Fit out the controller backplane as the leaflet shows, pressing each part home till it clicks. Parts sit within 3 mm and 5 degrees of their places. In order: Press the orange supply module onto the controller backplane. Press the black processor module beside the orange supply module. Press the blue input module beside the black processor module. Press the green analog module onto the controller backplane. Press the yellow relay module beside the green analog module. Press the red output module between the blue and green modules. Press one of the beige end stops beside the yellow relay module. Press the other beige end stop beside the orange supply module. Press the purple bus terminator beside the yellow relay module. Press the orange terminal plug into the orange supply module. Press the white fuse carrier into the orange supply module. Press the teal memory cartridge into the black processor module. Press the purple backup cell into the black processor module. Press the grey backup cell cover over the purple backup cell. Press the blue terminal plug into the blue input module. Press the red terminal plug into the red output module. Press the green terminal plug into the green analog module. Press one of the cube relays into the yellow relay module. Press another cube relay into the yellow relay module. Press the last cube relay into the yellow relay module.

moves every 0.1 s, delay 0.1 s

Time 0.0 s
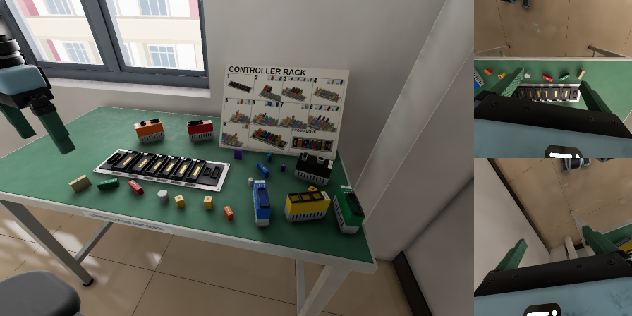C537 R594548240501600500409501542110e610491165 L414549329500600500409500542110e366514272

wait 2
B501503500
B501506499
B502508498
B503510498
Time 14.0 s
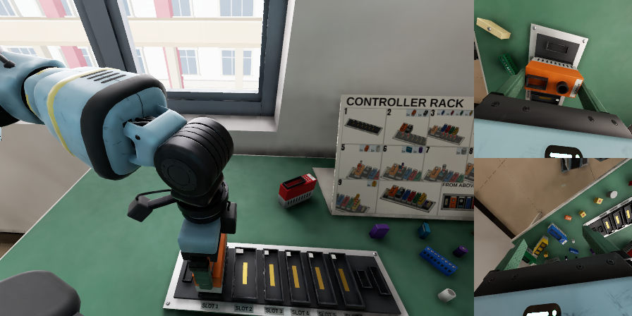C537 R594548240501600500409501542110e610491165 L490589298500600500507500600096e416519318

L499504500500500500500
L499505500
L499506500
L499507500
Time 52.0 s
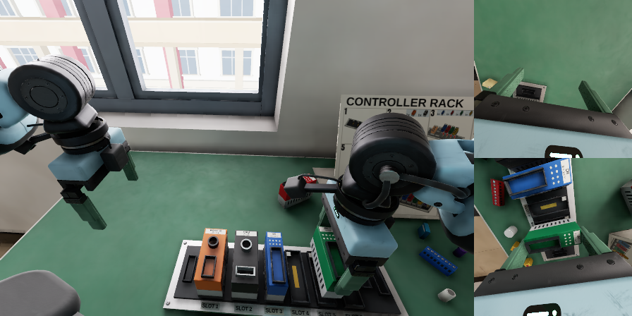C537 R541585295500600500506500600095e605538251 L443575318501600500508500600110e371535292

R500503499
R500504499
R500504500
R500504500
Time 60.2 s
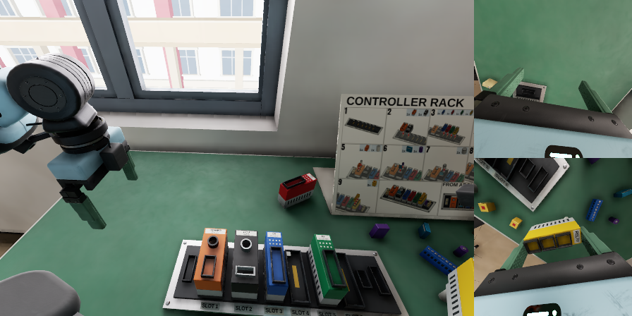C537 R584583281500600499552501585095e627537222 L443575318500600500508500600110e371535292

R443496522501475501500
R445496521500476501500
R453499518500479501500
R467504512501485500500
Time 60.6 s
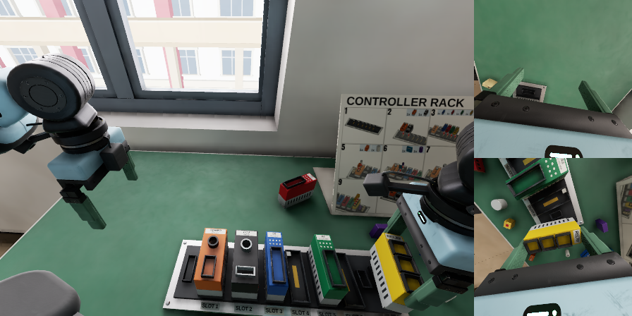C537 R562582290500600499521501598095e617536237 L443575318500600500508500600110e371535292

R483507507501492500500
R494507503
R499505500
hold
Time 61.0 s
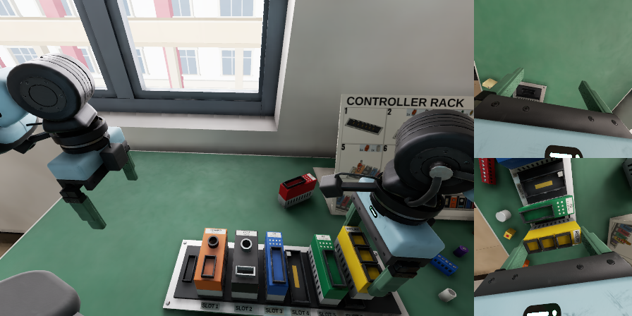C537 R553584294500600500506500600095e611538244 L443575318501600500508500600110e371535292

hold
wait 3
R500501500
R500503500
R500504500
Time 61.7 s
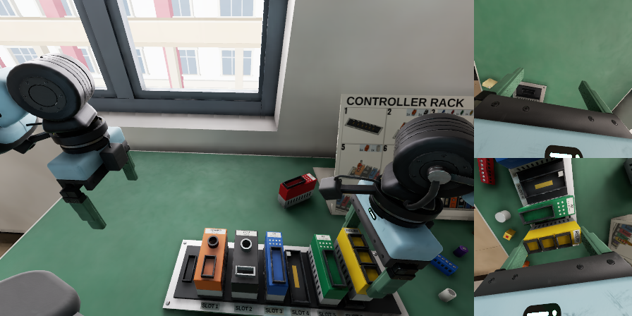C537 R553585294500600500506500600095e612538244 L443575318501600500508500600110e371535292

R500504500501500499500
R501504500
R500505500
R500505500
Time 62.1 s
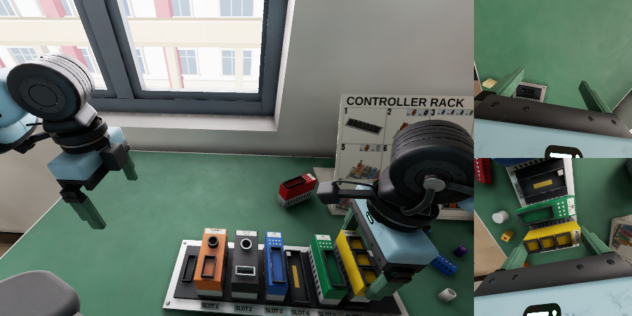C537 R553587294501600501506499600095e612539244 L443575318501600500508500600110e371535292

R500505500e501500499
R500505500e501499499
R500505500
R500506500
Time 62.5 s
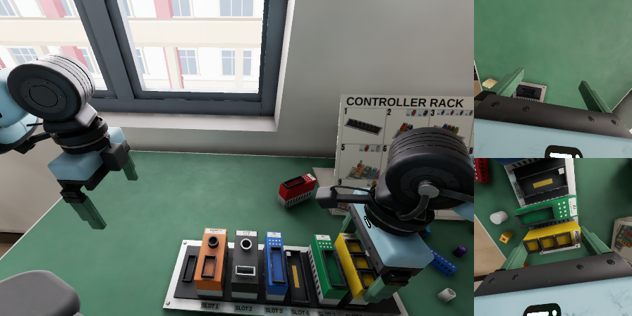C537 R553589294501600501506499600095e612539245 L443575318501600500508500600110e371535292

R500507501
R500509501
R500510501
R500511501
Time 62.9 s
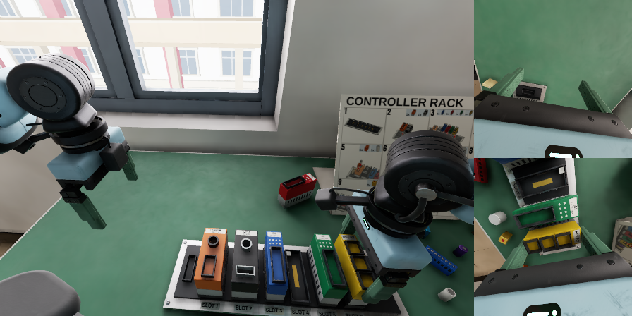C537 R553590294501600501506499600095e612540245 L443575318501600500508500600110e371535292

R500512501
R500511500
hold
R500511500
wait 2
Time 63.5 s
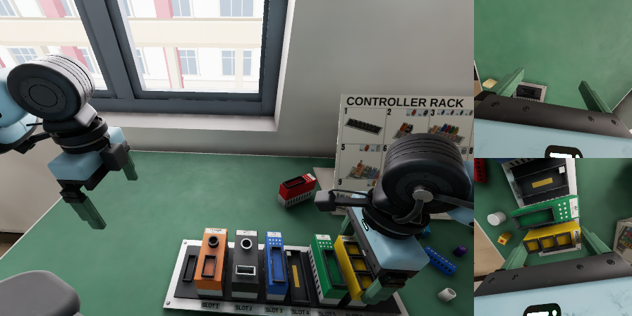C537 R553591294501600500506500600095e612540245 L443575318501600500508500600110e371535292

R500506500
R500502500501500500515
hold
R500501500
hold
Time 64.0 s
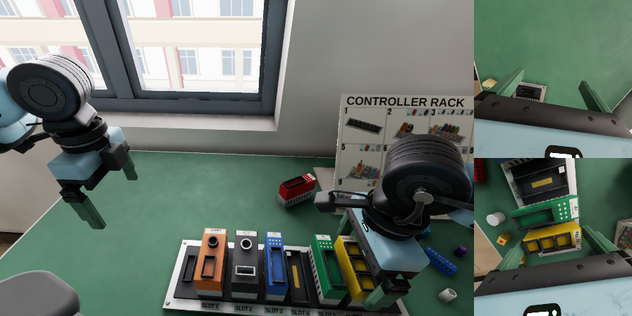C537 R553591294501600501506499600110e612541244 L443575318501600500508500600110e371535292

R500498500
R500491501
R500483501
R502475502
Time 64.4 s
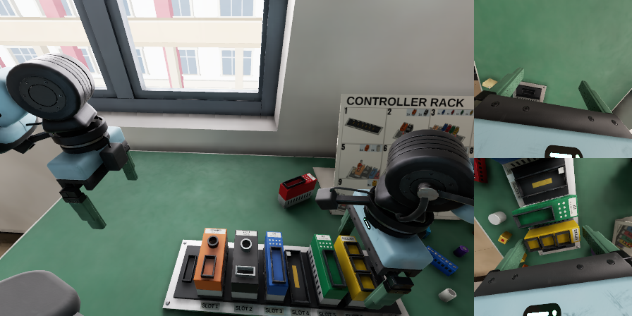C537 R553588294501600501506499600110e612540244 L443575318501600500508500600110e371535292

R506471504
R515477512
R524485519
R531491523499500501500
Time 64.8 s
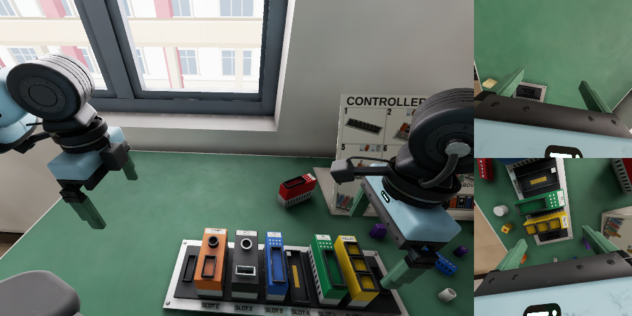C537 R558578297501600501506499600110e612535244 L443575318501600500508500600110e371535292

R532492524
R526493519
R518495513e500494500
R509497507
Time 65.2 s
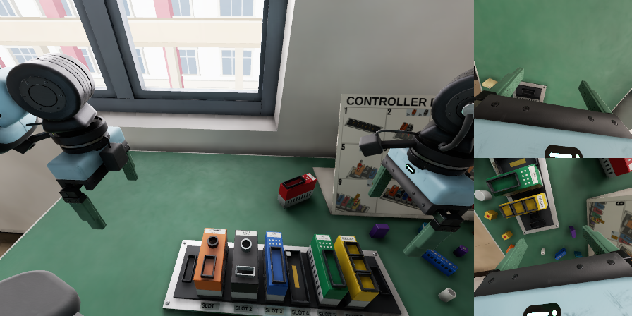C537 R570574306500600500506500600110e612534243 L443575318501600500508500600110e371535292

hold
hold
B500500501
B500500509
B501499524
